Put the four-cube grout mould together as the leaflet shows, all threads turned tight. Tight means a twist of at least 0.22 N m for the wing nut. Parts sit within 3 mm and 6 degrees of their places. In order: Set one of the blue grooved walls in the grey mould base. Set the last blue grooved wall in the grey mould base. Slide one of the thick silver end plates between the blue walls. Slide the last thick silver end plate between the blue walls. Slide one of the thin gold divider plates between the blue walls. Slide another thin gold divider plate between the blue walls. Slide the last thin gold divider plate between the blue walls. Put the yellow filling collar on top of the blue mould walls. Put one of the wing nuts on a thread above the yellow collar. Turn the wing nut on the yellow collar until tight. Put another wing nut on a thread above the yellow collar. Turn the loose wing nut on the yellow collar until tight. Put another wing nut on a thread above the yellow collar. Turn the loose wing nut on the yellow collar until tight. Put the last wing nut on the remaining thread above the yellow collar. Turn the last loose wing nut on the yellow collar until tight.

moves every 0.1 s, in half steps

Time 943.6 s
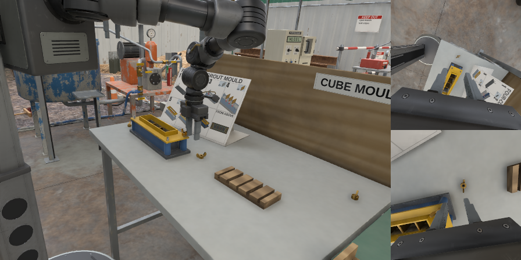C521 R500598478500600500559500419038e532500436 L411517557500600500568500574040e352421561

R449500477500500500500e495502515
R446500496
R456500520
R473500536
R495500548
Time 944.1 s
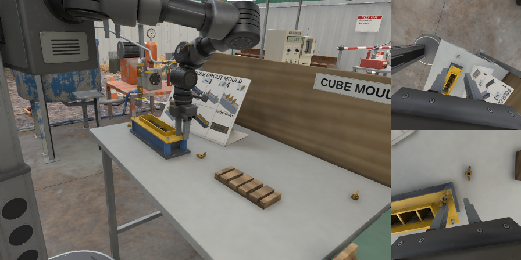C521 R491598480500600500559500419037e530501442 L411517557500600500568500574040e352421561

R517500550
R539500542
R552498528
R554500504
R544500481
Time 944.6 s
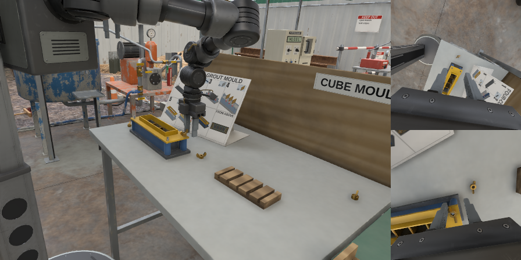C521 R499598486500600500559500419038e530499443 L411517557500600500568500574040e352421561

R525500462
R505500452
R481500450
R461500456
R450500475
